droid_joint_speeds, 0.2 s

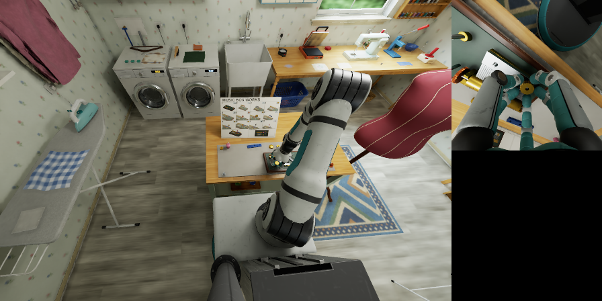R joints 28 45 120 1 16 -102, 431 -186 72, 0 0 -100, 30 95 0, 29, tips 0 -22 147, 22 -7 147, 13 18 147, -13 19 147, -22 -7 146. Torso joints 889. Base. Camera 3 194 941, 53 -5 -84, -9 -100 1

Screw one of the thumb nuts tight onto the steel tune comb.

[0.01, 0.00, 0.00, 0.03, 0.00, -2.01, 0.81, 0.000, 0.000, 0.000, 0.000, 0.000, 0.000, 0.000, 0.000, 0.000, 0.000, 0.000, 0.000, 0.000, 0.000, 0.000, 0.000, 0.000, 0.000, 0.00]
